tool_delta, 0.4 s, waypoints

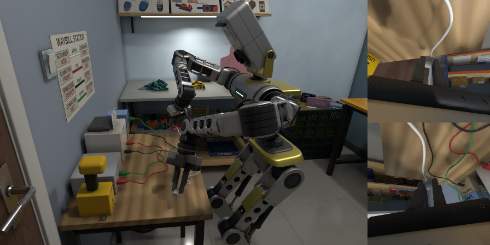R -55 466 1089, -33 86 38, -76 0 -66, 16. L -18 521 658, -22 87 -45, 90 0 -45, 16. Base. Camera 584, 0 39 92, 100 0 0

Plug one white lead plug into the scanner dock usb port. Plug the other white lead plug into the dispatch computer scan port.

R565632469478500462484 L467432518525500542484 B500500500
